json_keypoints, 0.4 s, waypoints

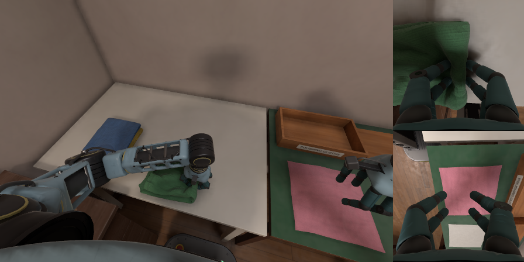R 345 -327 190, 0 0 -100, 100 -2 0, 40, tips 19 -28 131, 19 28 131, -19 28 131, -19 -28 131. L 340 75 19, 0 8 -100, -3 -100 -8, 24, tips 19 19 131, 19 -21 131, -19 -21 131, -19 20 131. Base. Head 14 52. Camera 125 16 594, 60 15 -78, 25 -97 0
{"right": {"points": [344.0, -327.8, 310.4, 314.6, -326.8, 190.2, 374.6, -328.1, 190.5], "thumb": [18.8, -28.2, 131.2], "index": [18.6, 28.0, 130.9], "middle": [-18.6, 27.7, 131.2], "ring": [-18.6, -27.7, 131.2]}, "left": {"points": [339.5, 66.3, 139.0, 339.0, 53.2, 17.6, 340.2, 97.5, 21.0], "thumb": [18.9, 19.4, 130.9], "index": [18.6, -21.3, 131.3], "middle": [-18.6, -20.8, 131.3], "ring": [-18.6, 19.8, 131.5]}, "base": [0.0, 0.0, 0.000], "head": [0.249, 0.899]}

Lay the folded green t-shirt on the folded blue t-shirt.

{"right": {"points": [344.5, -327.3, 310.4, 314.7, -326.4, 190.3, 375.2, -327.7, 190.5], "thumb": [18.8, -28.6, 131.1], "index": [18.6, 28.2, 131.6], "middle": [-18.6, 27.8, 131.1], "ring": [-18.6, -27.8, 131.2]}, "left": {"points": [340.3, 83.2, 136.8, 339.0, 53.1, 18.2, 340.2, 100.4, 15.7], "thumb": [18.9, 20.1, 131.0], "index": [18.6, -23.7, 132.3], "middle": [-18.6, -23.2, 132.3], "ring": [-18.6, 19.6, 131.5]}, "base": [-0.1, 0.0, 0.000]}
